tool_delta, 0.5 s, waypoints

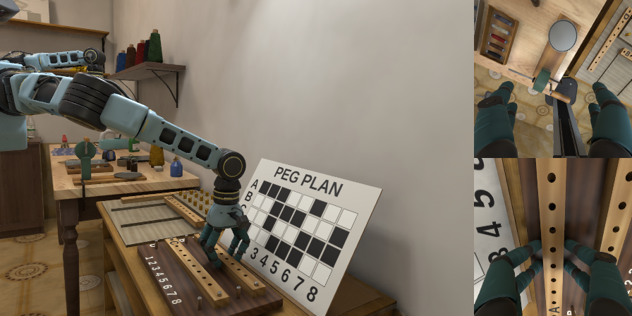R -17 346 718, 0 100 0, -88 0 -48, 30, tips 19 -23 130, 19 24 131, -19 24 130, -19 -24 131. L -572 44 1338, 0 100 0, 84 0 -55, 112, tips 19 66 131, 19 -66 131, -19 -66 131, -19 66 131. Base. Camera 383, 1 15 99, 100 -4 0

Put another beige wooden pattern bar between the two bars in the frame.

R430495447500500500505t500497501i500502500m500501501r500499500 L500500500 B500500500
